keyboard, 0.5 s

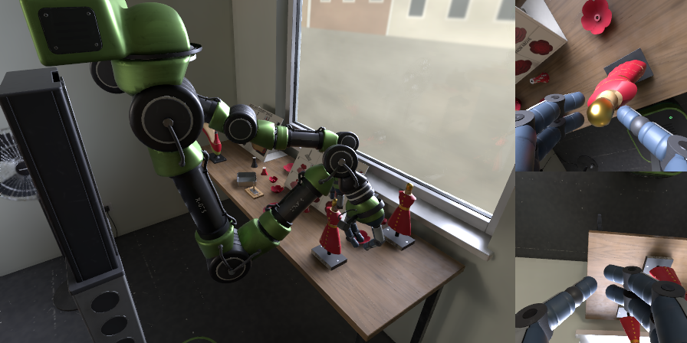R 255 550 602, 13 98 11, -66 0 75, 7, tips 0 -13 145, 12 11 146, -12 11 147. L 274 659 937, 1 95 31, -8 31 -95, 32, tips 0 25 146, 12 -25 146, -12 -24 146. Base. Camera 1737, -1 49 87, 100 2 0

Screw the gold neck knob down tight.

L> d3 f1 w2 q52 x5 thumb 0 -3 0 index 0 3 0 middle 0 4 0
